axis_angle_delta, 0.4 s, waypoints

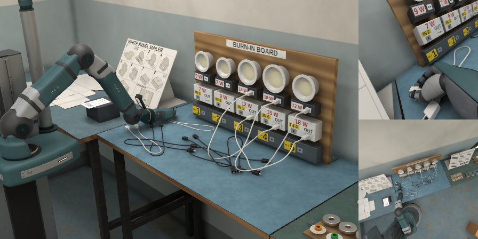R 94 708 10, -51 78 -37, 83 55 0, 3, tips 16 34 125, 16 60 126, 7 44 65. Base. Camera 1587 -671 802, -67 64 -38, 71 71 -5

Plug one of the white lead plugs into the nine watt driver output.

position: 0.0 0.0 -0.1; rotation: 0.86 -0.51 -0.05 0.2; gripper: 0.0; thumb: 0.1 1.6 -0.5; index: 0.2 -1.3 -0.4; middle: 0.0 0.0 0.1
base: 0.0 0.0 0.0
